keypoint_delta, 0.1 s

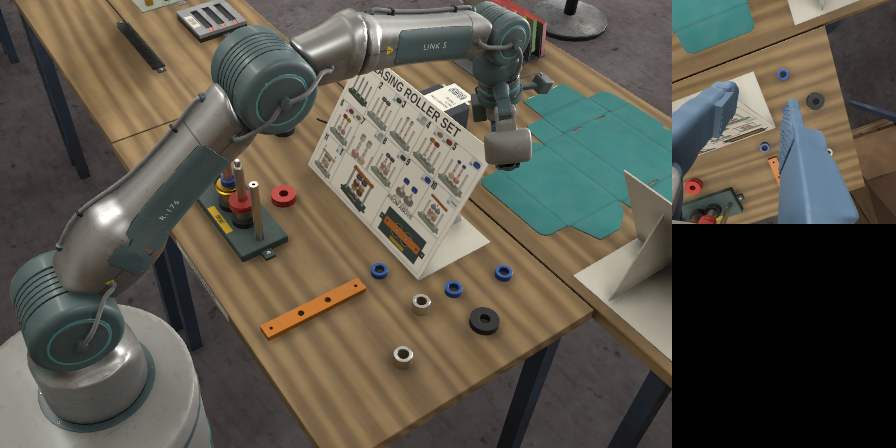R 286 802 942, 21 98 1, -5 2 -100, 46. Base. Camera 1111, 0 71 70, 100 0 0

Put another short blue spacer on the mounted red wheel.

R543510486502500499514496498
